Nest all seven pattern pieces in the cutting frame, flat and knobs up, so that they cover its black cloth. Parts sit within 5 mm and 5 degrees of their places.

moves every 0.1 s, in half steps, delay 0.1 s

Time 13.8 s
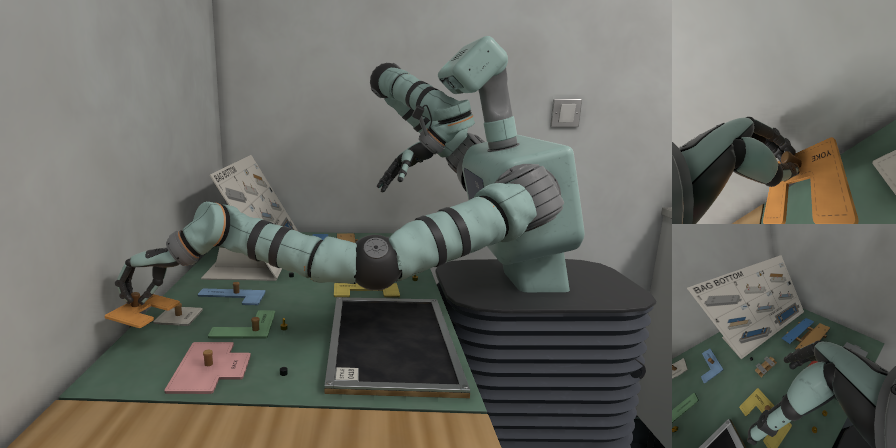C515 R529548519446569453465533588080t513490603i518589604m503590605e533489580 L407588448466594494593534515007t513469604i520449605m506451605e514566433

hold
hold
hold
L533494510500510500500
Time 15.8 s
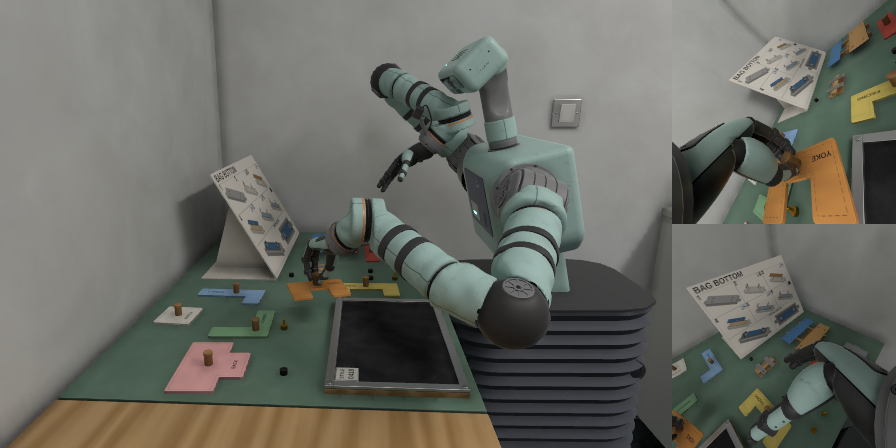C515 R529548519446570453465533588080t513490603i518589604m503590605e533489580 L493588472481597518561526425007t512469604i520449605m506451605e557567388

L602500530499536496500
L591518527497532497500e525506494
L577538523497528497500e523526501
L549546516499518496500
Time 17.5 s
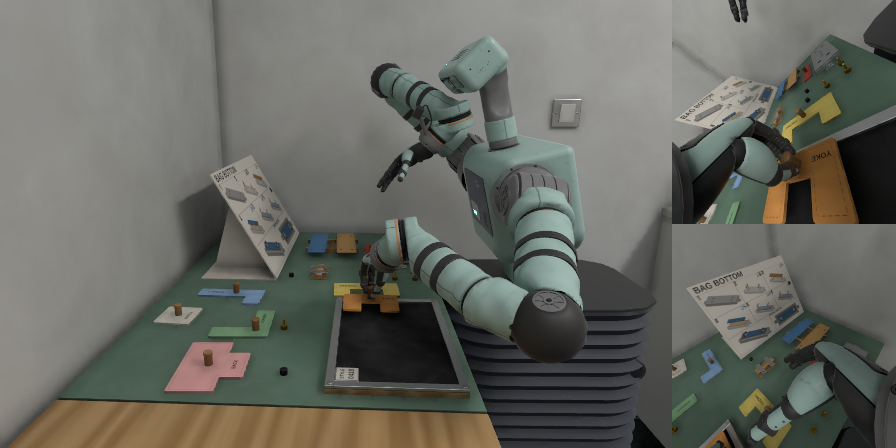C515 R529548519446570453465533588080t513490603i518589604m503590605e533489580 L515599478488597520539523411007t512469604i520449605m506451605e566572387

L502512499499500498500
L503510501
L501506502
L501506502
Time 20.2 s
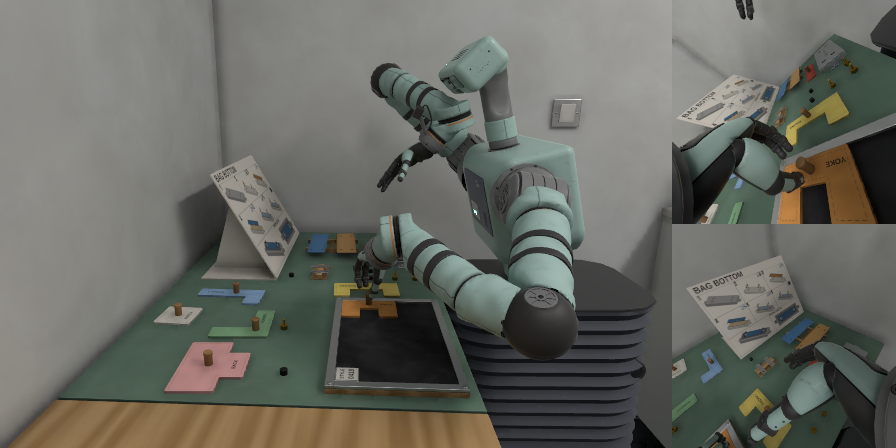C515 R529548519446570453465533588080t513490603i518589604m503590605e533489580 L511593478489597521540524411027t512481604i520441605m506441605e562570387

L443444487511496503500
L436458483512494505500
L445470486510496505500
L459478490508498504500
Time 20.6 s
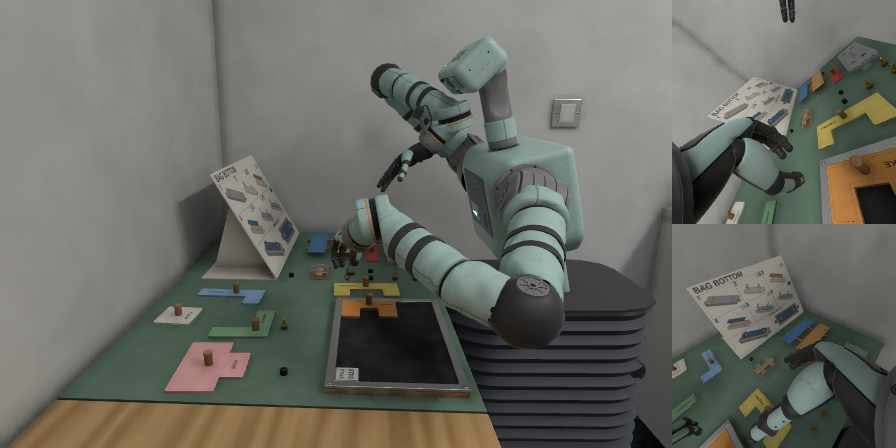C515 R529548519446570453465533588080t513490603i518589604m503590605e533489580 L498584475486595529541532415027t512481604i520441605m506441605e558568388

L480486496505498503500
hold
L503496501
hold
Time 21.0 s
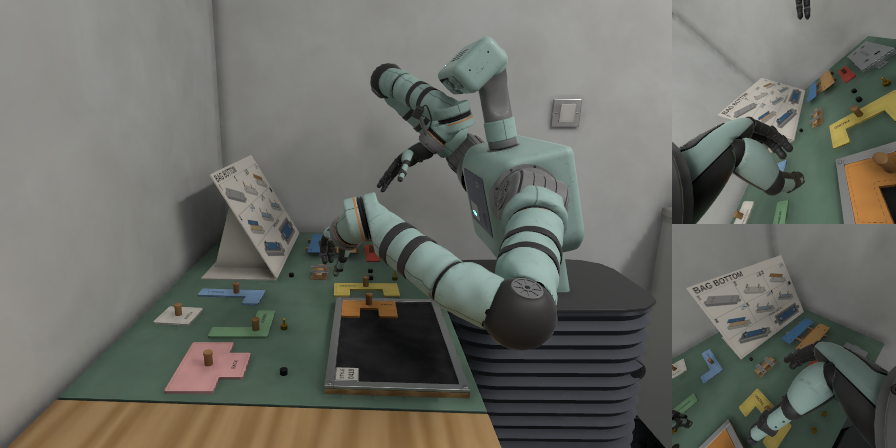C515 R529548519446570453465533588080t513490603i518589604m503590605e533489580 L495582474485594531542535416027t512481604i520441605m506441605e557568389

B500501500
B500510500
B500525499
B500537499
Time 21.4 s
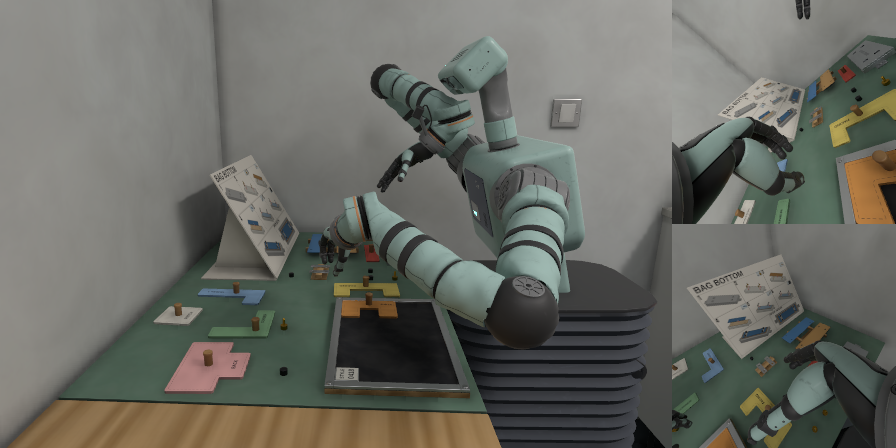C515 R529548516446569452465534588080t513490603i518589604m503590605e532489575 L495582471485594530542534416027t512481604i520441605m506441605e557568384

B499542499
L501500491 B499538499
B500525499
hold
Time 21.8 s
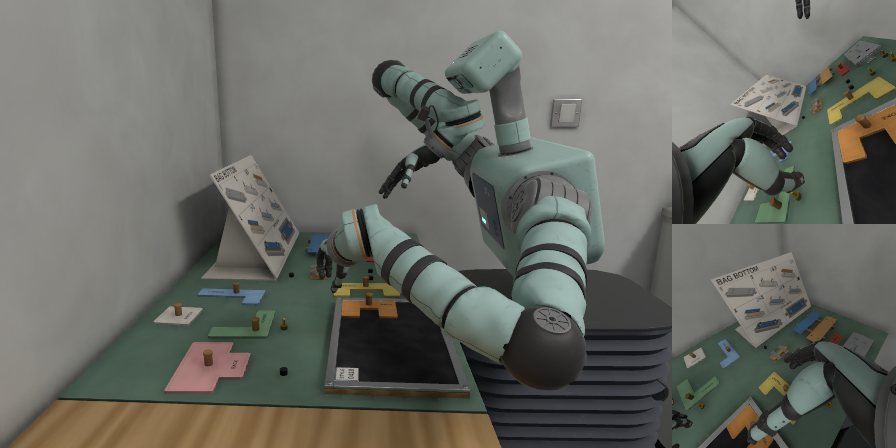C515 R528548496446570454466532588080t513490603i518589604m503590605e532489560 L494583452485594532541535416027t512481604i520441605m506441605e555568368

hold
hold
hold
hold
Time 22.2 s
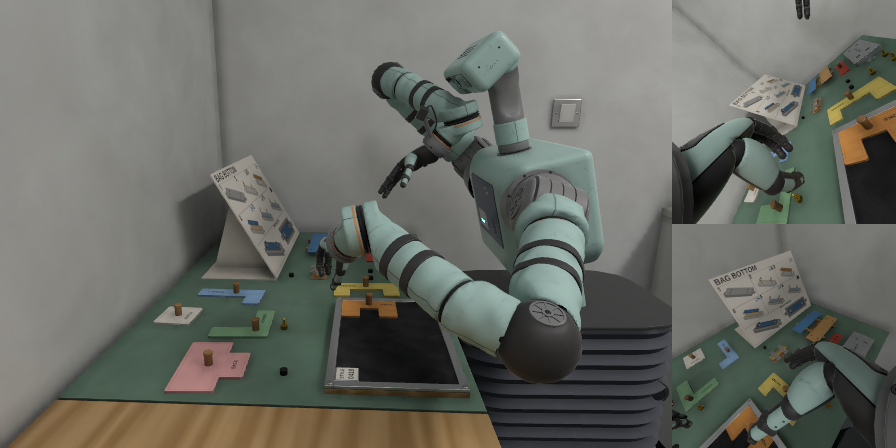C515 R528548500446569453466533588080t513490603i518589604m503590605e532489559 L494582455485594530541534416027t512481604i520441605m506441605e555568368

hold
hold
hold
hold
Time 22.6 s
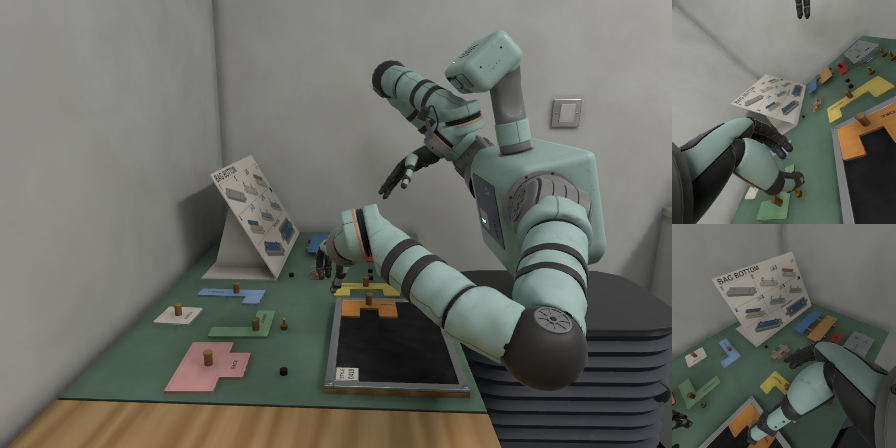C515 R528548499446570453466533588080t513490603i518589604m503590605e532489559 L494583454485594531541534416027t512481604i520441605m506441605e555568368

hold
L477502505500492500500
L447506513500484500500
L426508520500480500500
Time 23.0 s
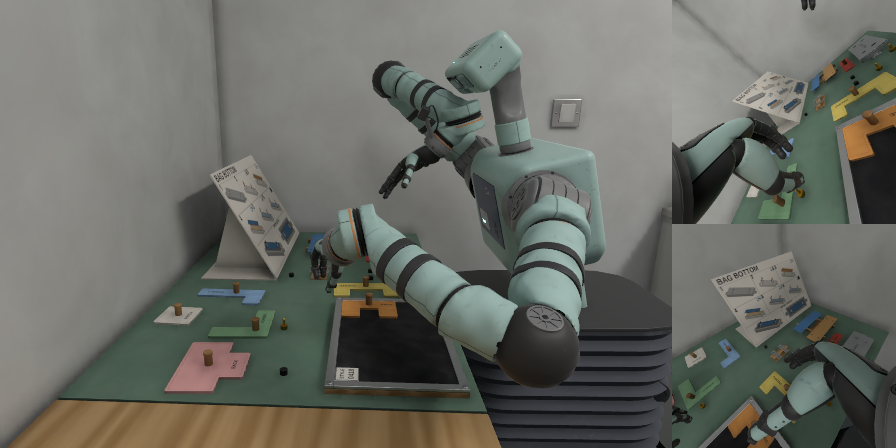C515 R528548498446570453466533588080t513490603i518589604m503590605e532489559 L488584455483594530546534418027t512481604i520441605m506441605e552570371

L414508521501476502500
L411508523501474502500
L409510523501472502500e442528554
L407510524501472502500e444528560
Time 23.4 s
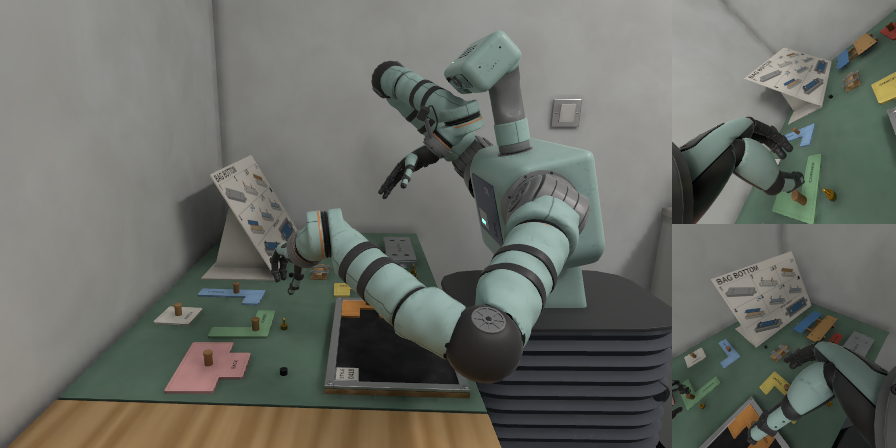C515 R528548499446570453466533588080t513490603i518589604m503590605e532489559 L468586460478594527561535429027t512481604i520441605m506441605e539574380

L409510523499472503500e447522563
L409508523499472503500
L407510524501472502500
L407510524501472504500
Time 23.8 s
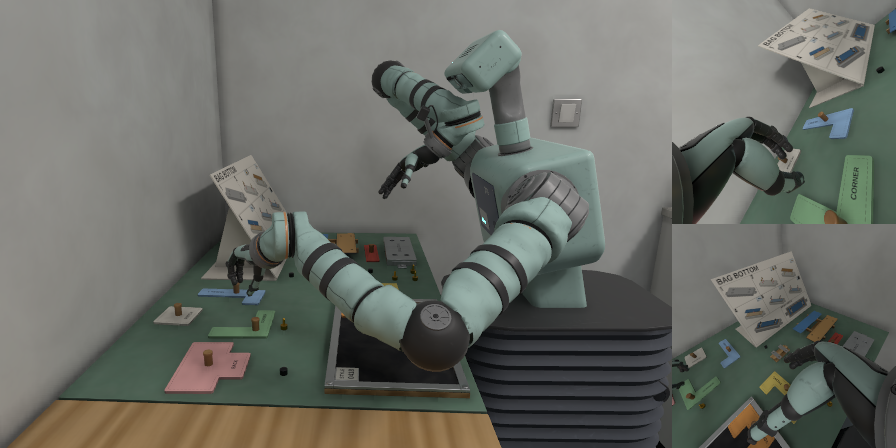C515 R528548499446570453466533588080t513490603i518589604m503590605e532489559 L447590464474594522574535442027t512481604i520441605m506441605e528577394

L407510524499472504500
L409510525499472503500
L415508523499474503500
L426506520499478503500
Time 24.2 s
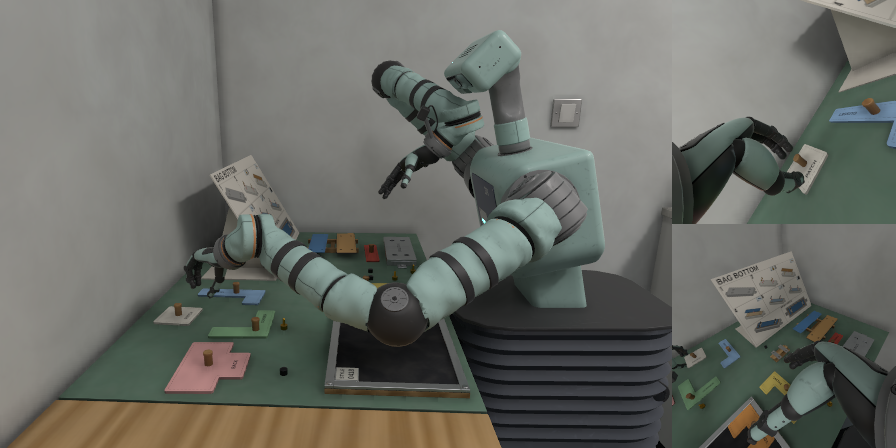C515 R528548499446570453466533588080t513490603i518589604m503590605e532489559 L426593469469594517584535458027t512481604i520441605m506441605e518576411

L444504516499482503500
L470500510
L492498502499496503500
hold
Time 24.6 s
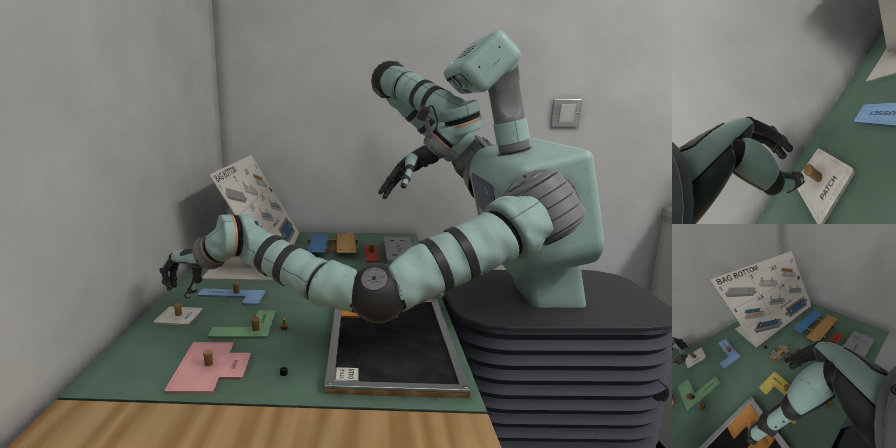C515 R528548499446570453466533588080t513490603i518589604m503590605e532489559 L418594471468594513587535464027t512481604i520441605m506441605e514574419

L503496501501498502500
hold
L503496501
hold
hold
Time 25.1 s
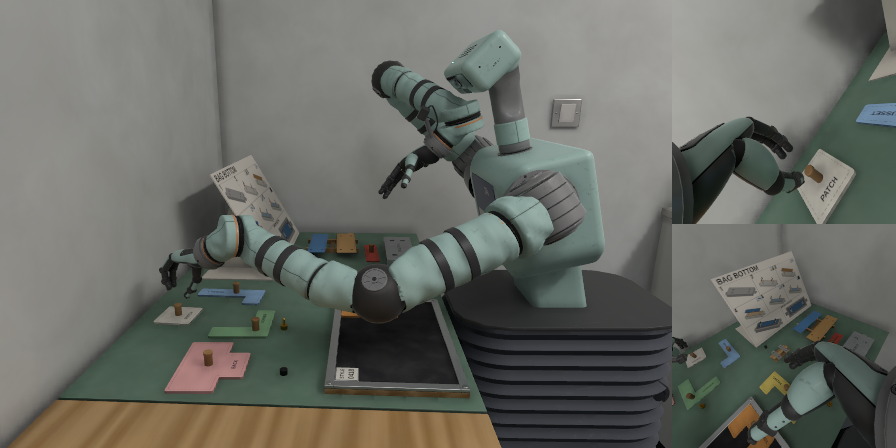C515 R528548499446570453466533588080t513490603i518589604m503590605e532489559 L418594471467593513587536465027t512481604i520441605m506441605e514574419

L504494499
hold
hold
hold
L499514504
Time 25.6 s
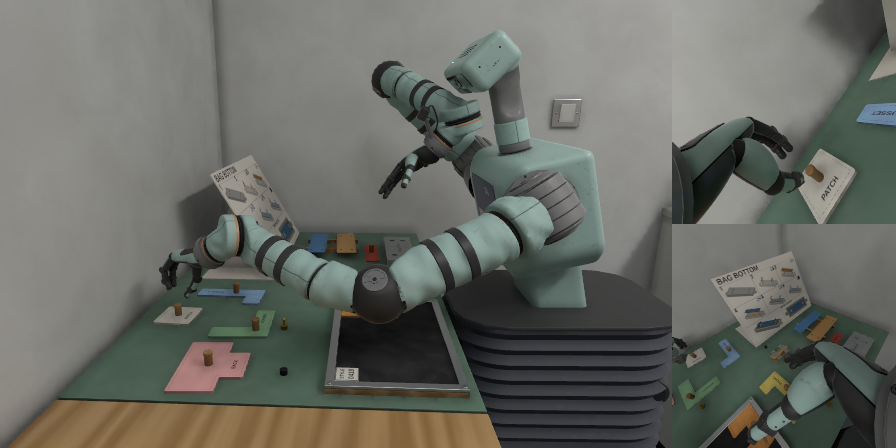C515 R528548499446570453466533588080t513490603i518589604m503590605e532489559 L418593471467593513587536465027t512481604i520441605m506441605e514574419

L494530508
L494534506
L497532505
L501526504
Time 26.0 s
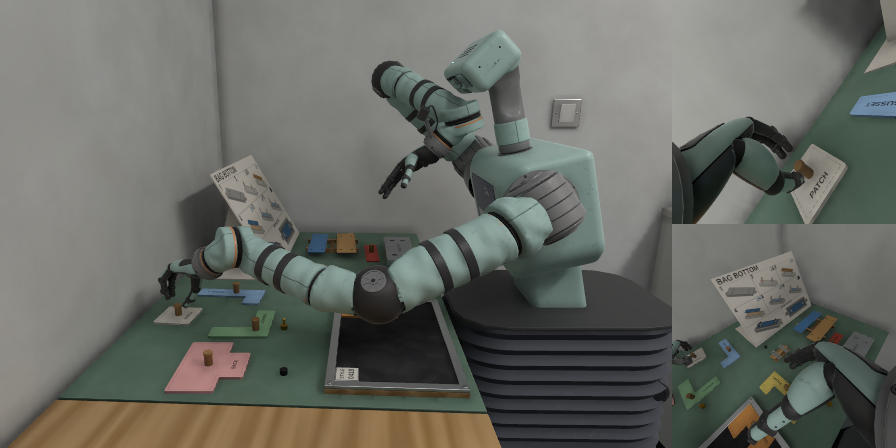C515 R528548499446570453466533588080t513490603i518589604m503590605e532489559 L416601472467593513587536465027t512481604i520441605m506441605e515576422

L503518501
L503508501
hold
hold
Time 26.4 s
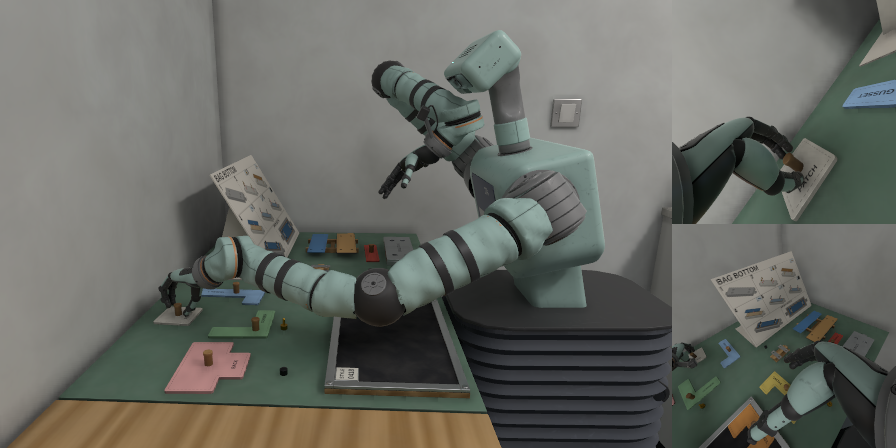C515 R528548499446570453466533588080t513490603i518589604m503590605e532489559 L416604472467593513587536465027t512481604i520441605m506441605e515577422

Lt500498500i500502500m500502500
Lt500495500i500504500m500504500
hold
Lt500496500i500504500m500504500
Lt500496500i500504500m500504500
Li500504500m500504500
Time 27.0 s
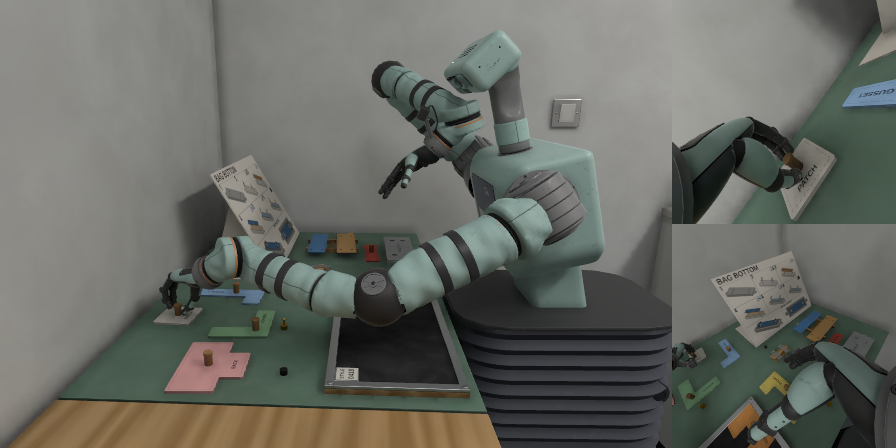C515 R528548499446570453466533588080t513490603i518589604m503590605e532489559 L416604472467593513587536465018t513476604i520445605m506446605e515577422

Lt500496500i500504500m500504500
Lt500496500i500504500m500504500
Lt500501500i500505500m500505500
Lt500498499i500501499m500501499
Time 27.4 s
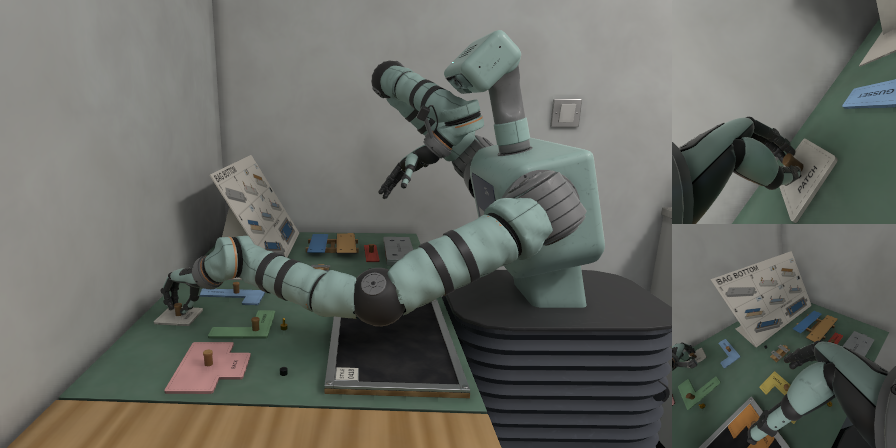C515 R528548499446570453466533588080t513490603i518589604m503590605e532489559 L416604472467593513587536465011t513473605i520449606m506450605e515577422

Lt501493498i499502499m500501499
Lt501488496i499503498m500502498
L503494501t501489497
L503482501499500496500i499505498m499504498
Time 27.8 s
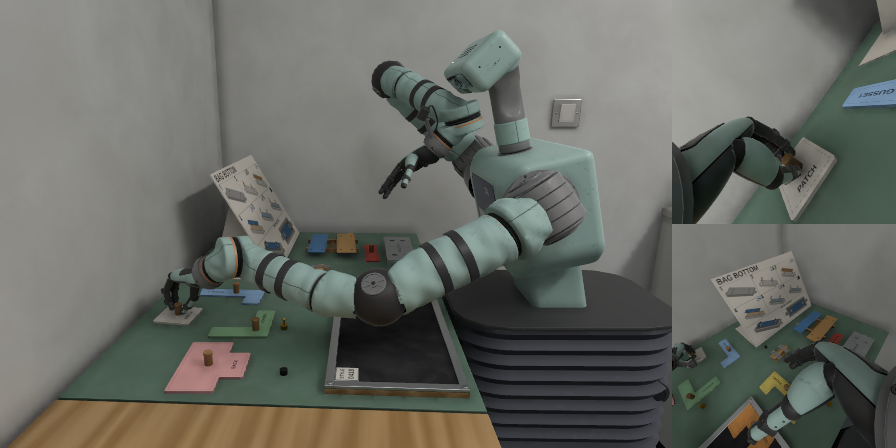C515 R528548499446570453466533588080t513490603i518589604m503590605e532489559 L416604472467593513587536465008t513471604i520449605m506450605e515577422

L503468501498500492500t501493498
L503454501494500487500
L501442502493500485500m500503499
L501438502493500485500t501492498
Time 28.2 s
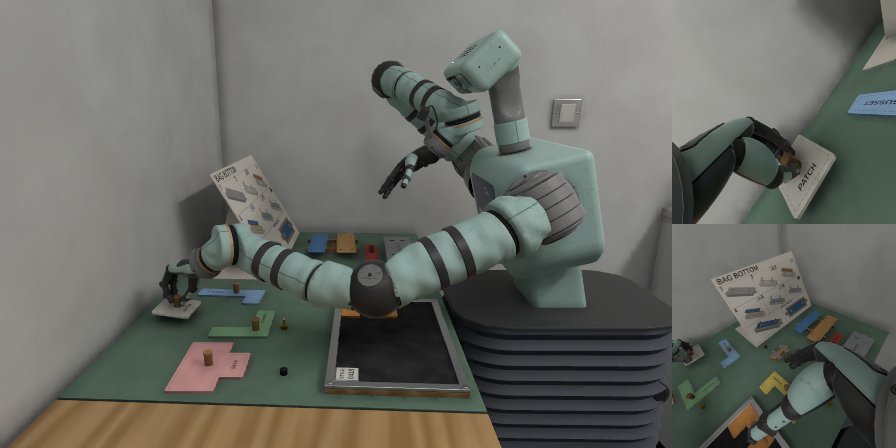C515 R528548499446570453466533588080t513490603i518589604m503590605e532489559 L416597472474596510589528464007t513470604i519450605m505451604e512570424

L501444502493500485500
L503464501497500490500
hold
hold
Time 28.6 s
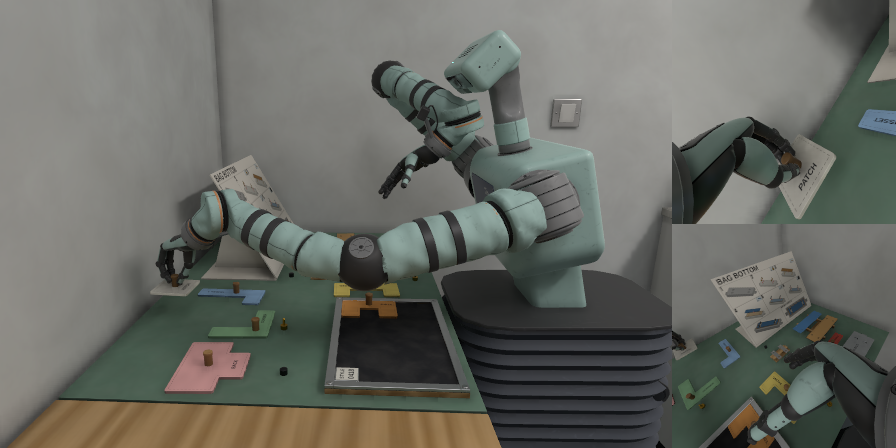C515 R528548499446569453466533588080t513490603i518589604m503590605e532489559 L416588472482598507591520463007t513470604i519450605m505451604e509563427

hold
R503494501 L503500501
R504486501e513482506 Le501488510
R504476501e523464505 L504498501e507474517
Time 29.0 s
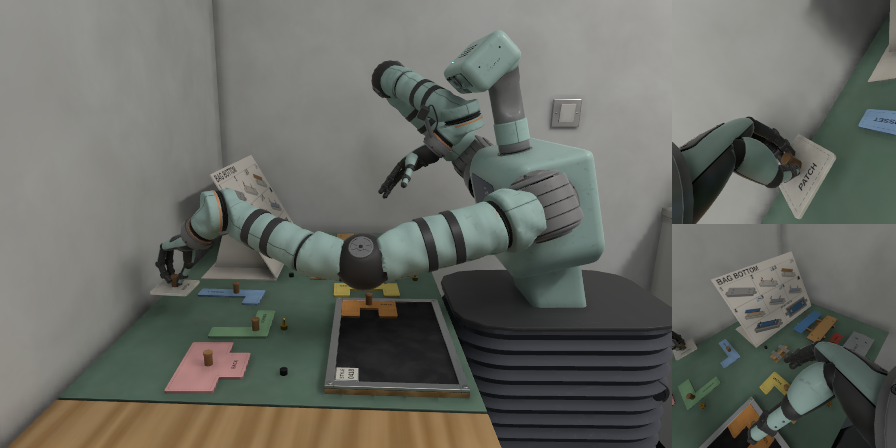C515 R528547499446570453466533588080t513490603i518589604m503590605e534487559 L415589472482598507591519463007t513470604i519450605m505451604e509563427

R506468500e523456507 Le512466524
R506466500501500502500e521456508 L506498500500500500500e511460528
R503466501e520458508 Le510458532
R501466502e518462509 L502498499e511456534
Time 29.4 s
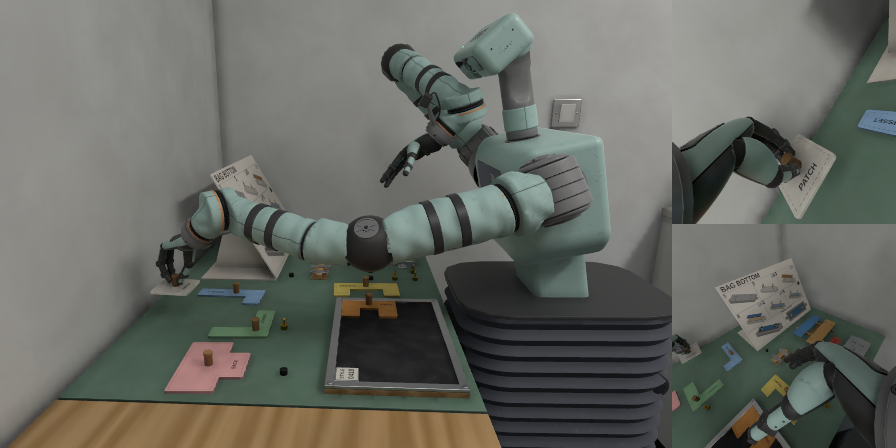C515 R529539499445569453465532588080t513490603i518589604m503590605e539476560 L416589472482598508591519463007t513470604i519450605m505451604e512555432

R499470503e513468508 Le509458533
R500478500e511474507 L504496501e507464529
R500486500499500498500e506484504 L506492500e504476520
R500494500e502496506 L506494500t500492497i500505499e502490512
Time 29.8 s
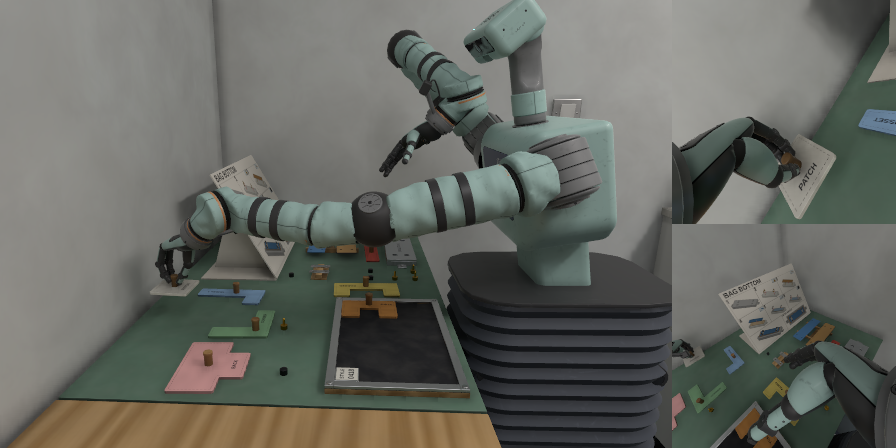C515 R528535499446570453466533588080t513490603i518589604m503590605e542470561 L416588472482598507591519463007t513470604i519450605m505451604e514548437

Le498498507
hold
hold
R504496501
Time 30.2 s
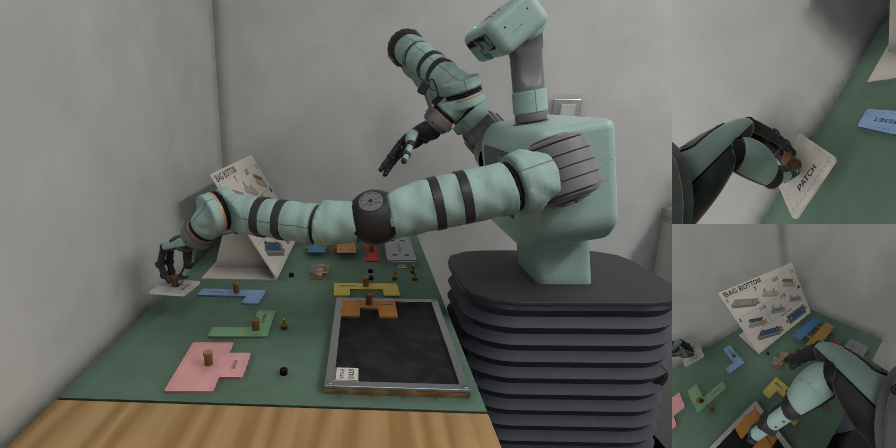C515 R528535499446570453466533588080t513490603i518589604m503590605e542470561 L415589472482598507591519463007t512470604i520450605m505451604e514548437

L513494500500504500500
L540494500500512500500
L569496499500522500500
L590498498500530500500
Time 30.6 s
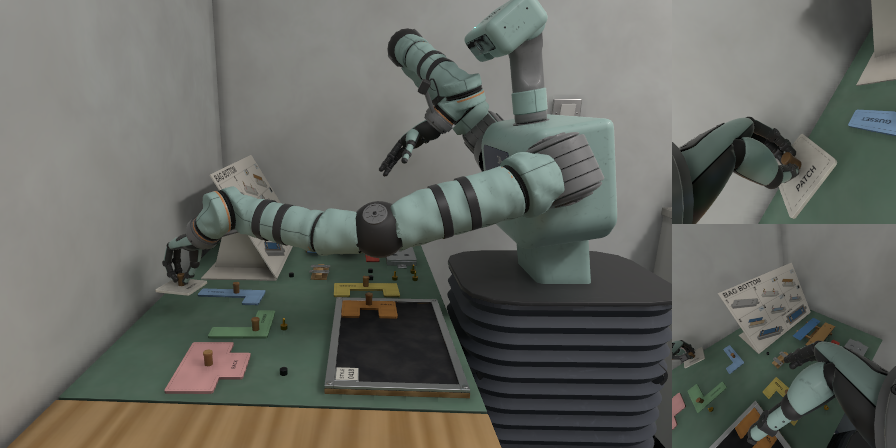C515 R528535499446570453466533588080t513490603i518589604m503590605e542470561 L423589472483598508587519455007t512470604i520450605m505451604e517556426

L602498498502536499500
L608498501502538499500e540538422
L608498501501538497500
L608498501501538497500i498506498
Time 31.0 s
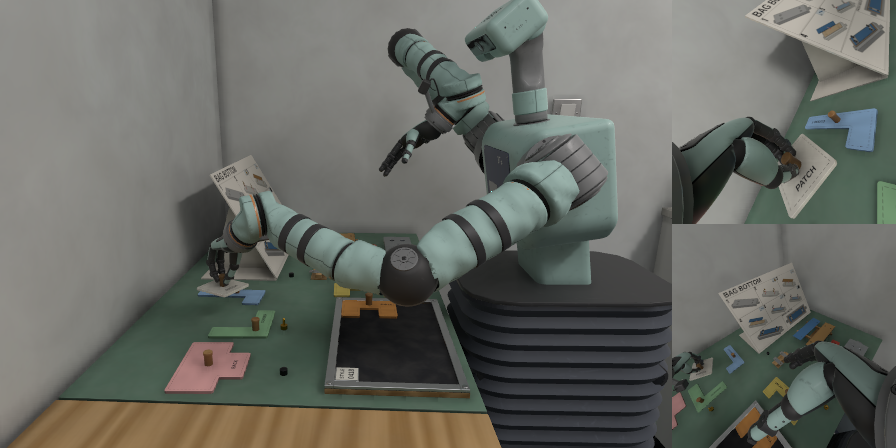C515 R528535499446570453466533588080t513490603i518589604m503590605e542470561 L446589472485598513572520434007t512470604i520450605m505451604e526565408

L606498502501538497500
L608498501501538497500
L608498501501538497500
L606498502501538496500
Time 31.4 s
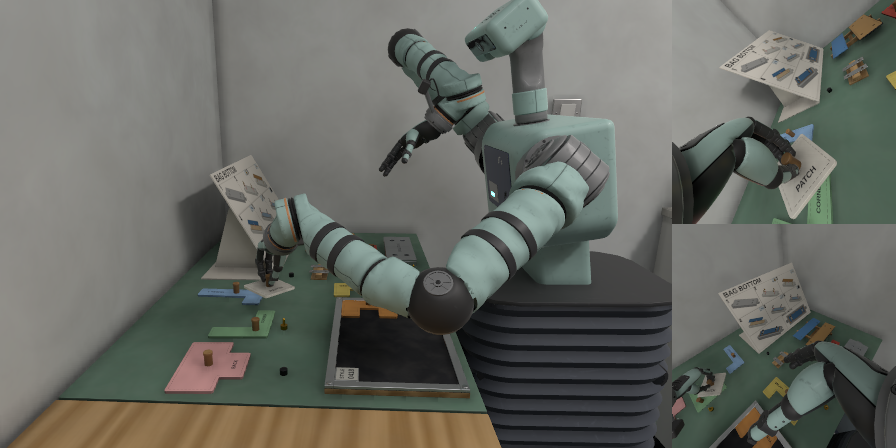C515 R528535499446570453466533588080t513490603i518589604m503590605e542470561 L469589472489598517551520417007t512470604i520450605m505451604e536568396

L606498502501538496500
L606498502501538497500e534508468
L606498502501538497500e533508472
L606498502501538497500e529502474
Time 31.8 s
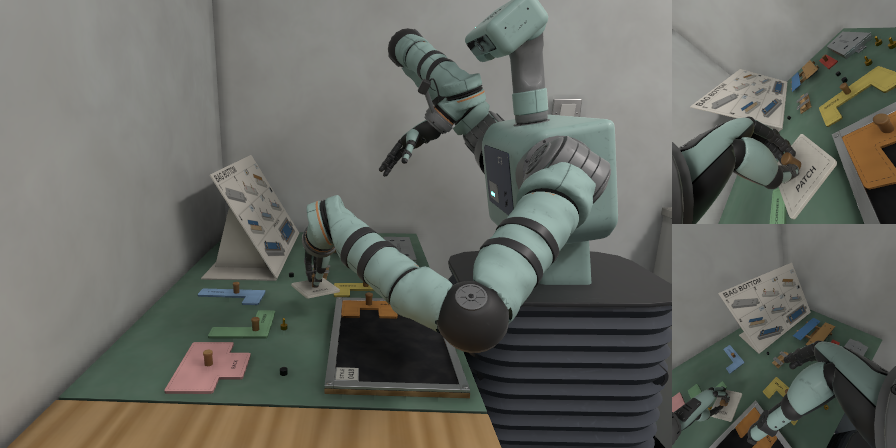C515 R528535499446570453466533588080t513490603i518589604m503590605e542470561 L492589472495598520526520406007t512470604i520450605m505451604e544570388

L606498502499540498500e527498474
L606498502499538496500t502492497e527498479
L606498502501538496500e525500481
L606500503501538497500
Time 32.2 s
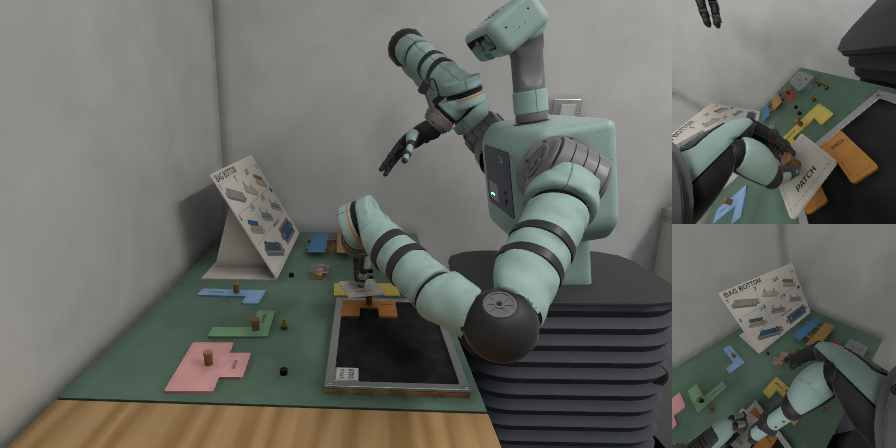C515 R528535499446570453466533588080t513490603i518589604m503590605e542470561 L515589472501598520499520402007t512470603i520450605m505451604e551570382

L602504503499538498500
L593514501499534498500
L578526502501528497500
L549536503501518497500
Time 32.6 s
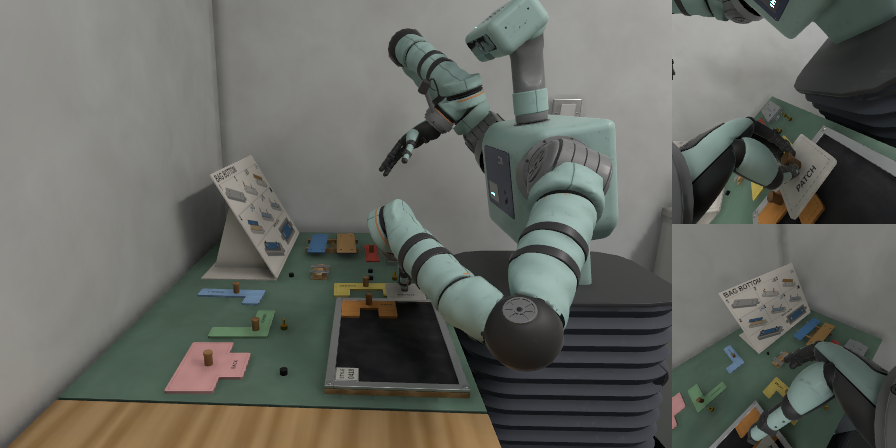C515 R528535499446570453466533588080t513490603i518589604m503590605e542470561 L536593472506598519475520405007t512470603i520450605m505451604e556571379

L522536503499508498500
L509520501
hold
hold
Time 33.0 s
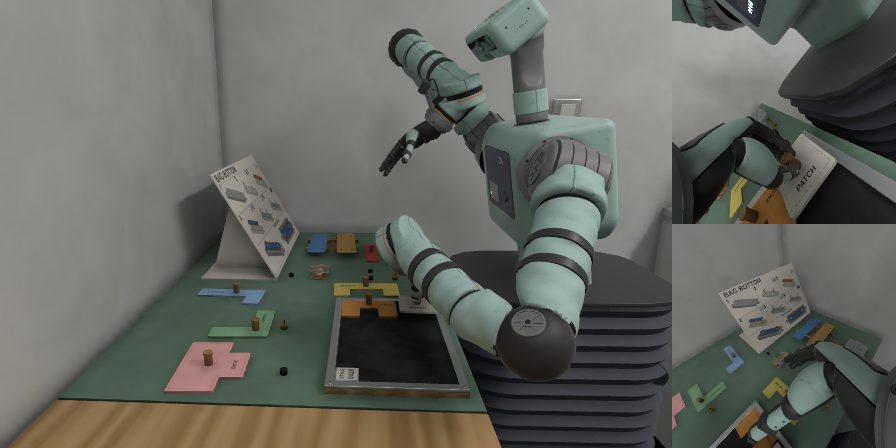C515 R528535499446570453466533588080t513490603i518589604m503590605e542470561 L538599472508598519472520406007t512470603i520450605m505451604e559574380

hold
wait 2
L499498504e500508506
hold
hold
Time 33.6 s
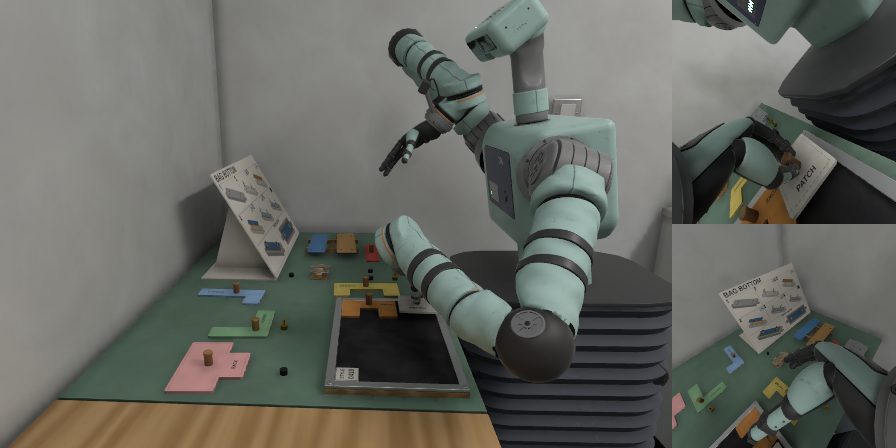C515 R528535499446570453466533588080t513490603i518589604m503590605e542470561 L538599472508598519472520406007t512470603i520450605m505451604e559575381

L503504501500496500500
L501510502498494501500
L501510502498496501500
L501506502
